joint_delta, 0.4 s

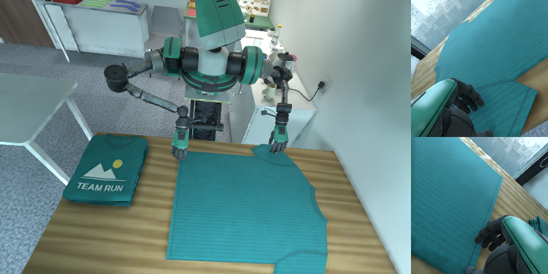R joints 94 52 -106 130 -143 74 -90, 442 -110 39, 0 0 -100, 100 0 0, 40, tips 15 19 124, 21 74 125, 4 74 125, -12 75 122, -28 77 109. L joints -47 52 43 138 50 -59 21, 356 372 41, 0 0 -100, -100 0 0, 40, tips 15 -19 125, 21 -74 125, 4 -75 125, -12 -75 122, -28 -77 109. Torso joints 222. Base. Camera 992 -67 829, -64 6 -76, -2 99 10

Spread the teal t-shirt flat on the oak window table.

R482494489486474487509499t501500501i500500500m500499501r500500500l500500500 L493496474491475526503500t500500500i500500500m500500499r500500500l500500500 B500500500
